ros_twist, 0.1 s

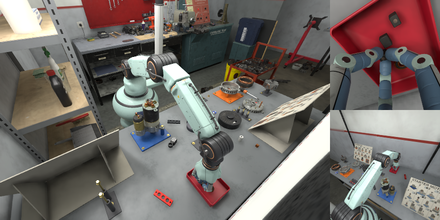R 658 -21 27, 0 0 -100, 85 53 0, 6, tips 0 -12 147, 8 5 146, -10 7 147. Base. Camera 802 -302 658, -64 41 -65, 55 84 -1

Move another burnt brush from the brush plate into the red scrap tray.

twist: {linear: {x: 0.000, y: 0.000, z: 0.000}, angular: {x: 0.00, y: 0.00, z: 0.00}}
gripper: {position: 0.000}
thumb: {thumb_x: 0.010, thumb_y: -0.012, thumb_z: 0.001}
index: {index_x: 0.013, index_y: 0.002, index_z: 0.002}
middle: {middle_x: -0.012, middle_y: 0.011, middle_z: 0.002}
cmd_vel: {linear: {x: 0.000, y: 0.000}, angular: {z: 0.00}}
